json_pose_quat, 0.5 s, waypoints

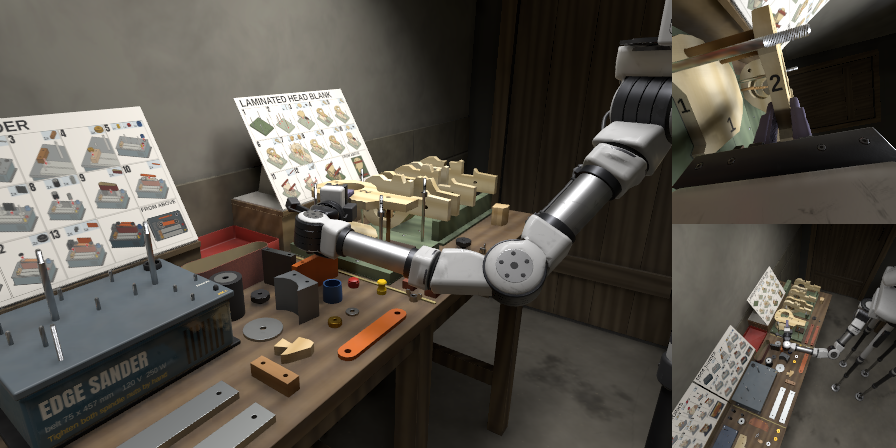R 780 148 952, 38 -92 1, 0 0 100, 18. Base. Camera 110 920 1248, 64 -69 -33, -74 -67 -2
{"arm": {"position": [0.780, 0.148, 0.952], "rotation": [0.695, 0.692, 0.137, 0.139], "gripper": 0.018}, "base": [0.000, 0.000, 0.000]}

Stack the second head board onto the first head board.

{"arm": {"position": [0.780, 0.148, 0.942], "rotation": [0.695, 0.692, 0.136, 0.137], "gripper": 0.000}}
